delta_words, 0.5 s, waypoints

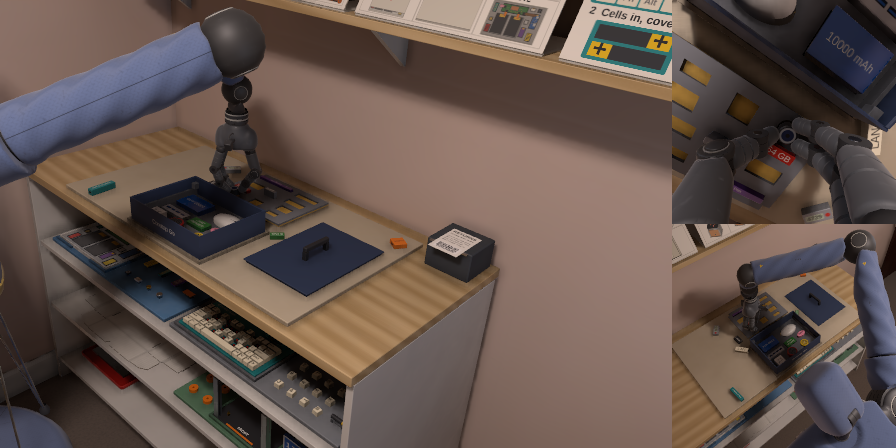R -217 726 1567, -1 100 0, -98 -1 20, 15, tips 0 -18 176, 15 20 178, -15 21 178. Base. Camera 782, 3 47 88, 100 -7 0

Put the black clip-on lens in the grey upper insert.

R right 1 down 4 tipaway 0 close 15t500504499i500496499m500496499 B500501500
